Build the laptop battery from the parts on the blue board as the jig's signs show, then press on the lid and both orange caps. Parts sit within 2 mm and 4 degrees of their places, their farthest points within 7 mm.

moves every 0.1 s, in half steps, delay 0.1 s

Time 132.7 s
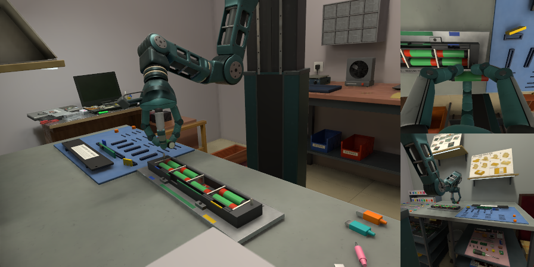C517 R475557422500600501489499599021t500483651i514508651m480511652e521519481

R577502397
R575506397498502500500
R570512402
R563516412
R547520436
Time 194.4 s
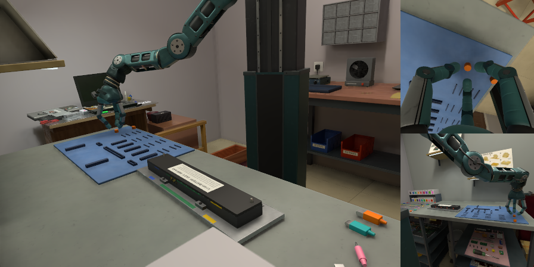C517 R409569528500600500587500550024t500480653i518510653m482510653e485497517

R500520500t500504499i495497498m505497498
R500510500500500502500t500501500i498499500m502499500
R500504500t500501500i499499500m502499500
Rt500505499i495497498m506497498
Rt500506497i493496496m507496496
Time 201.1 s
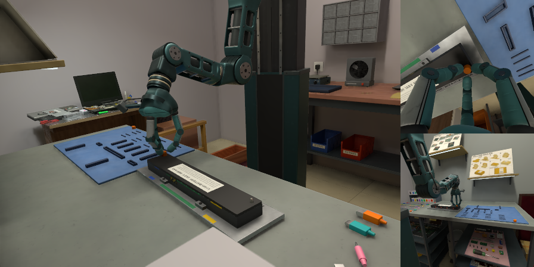C517 R472562429499600500542500591018t500483652i515509653m485509652e529520486

R500496500
R500498500
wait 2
Rt500504501i495497500m504498501
hold
Rt500505500i495497500m504498500
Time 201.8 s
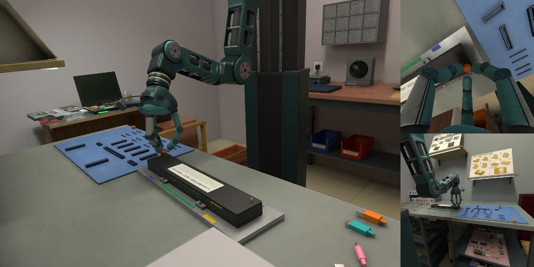C517 R471561429500600500542500591015t500484653i513508653m486508653e528520486

Rt500506499i495497499m506497499
Rt500506500i495497500m505497500
Rt500505500i495497500m505497500
Rt500505500i496497500m505497500
Rt500503499i496498498m504497498
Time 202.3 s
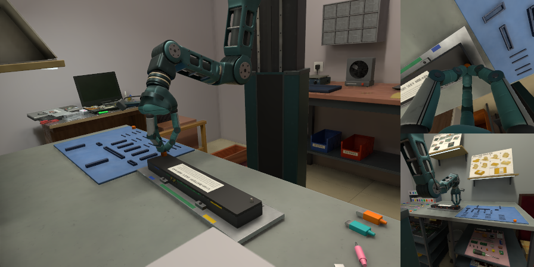C517 R471561429500600500542500591001t500491653i507504653m492505653e528520486

Rt500505497i493496496m507496496
Rt500505497
Rt500505498
R500502500
R500506500
R502510502
R504514502
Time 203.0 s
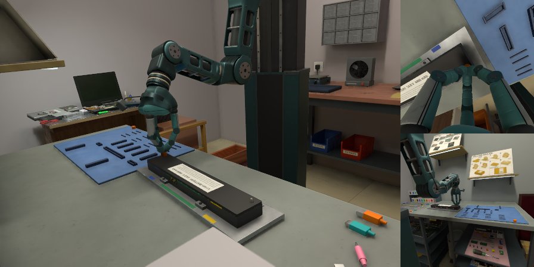C517 R471561429499600500542501591000t500492653i506504653m493504653e528520486

R504520502
R504526504
R506530505i495497498m505497498
R506532505i495497498
R506532505t500504498
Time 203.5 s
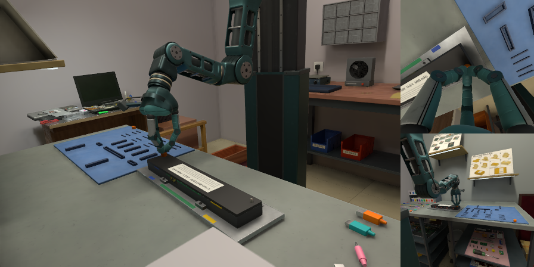C517 R472561429498600498542502591000t500492653i506503652m494504652e529520487

R506534505m504498498
Ri496498498
hold
Rt500512493i485492491m514492491
Rt500521487i475486482m524486482
R504528504t500524483i471483476m529483476
R504520502t500524484
R502512500
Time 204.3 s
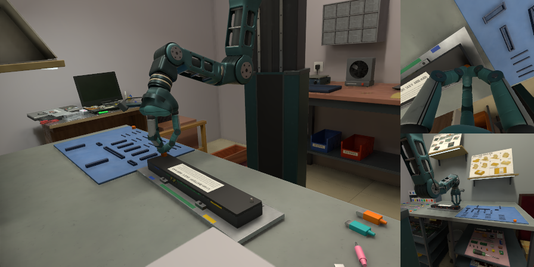C517 R471562429498600498542502591000t500493652i506503651m494503651e529520487

R502504500m528484477
R500496500i471483476m529483477
R500488500
R500486500
hold
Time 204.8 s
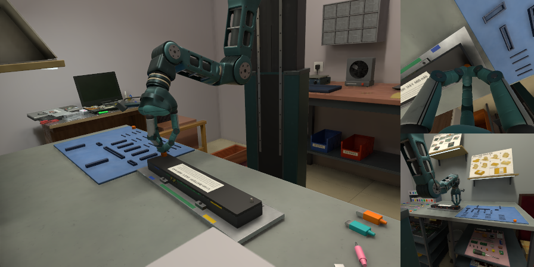C517 R471561429500600500542500591000t500494652i505503651m495503652e528520486

hold
R500500500
hold
R497500508t500520487i474485479m525485479
R492498523500498500500t500505494i490494491m510494491
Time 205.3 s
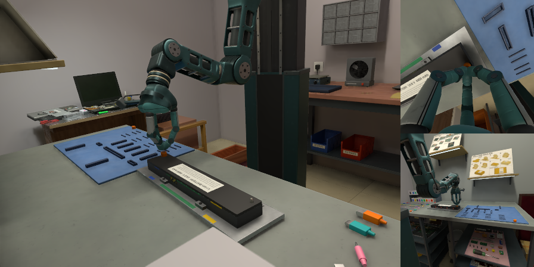C517 R471560429500600500542500591000t500494652i505503652m495503652e528520486

R479496550500496500500t500487499i510506499m490506499
R464496579500496500500t500482500i517510501m483510501
R456498600500494500500t500483502
R451500610500494498500t500491502
R449500613502494498500
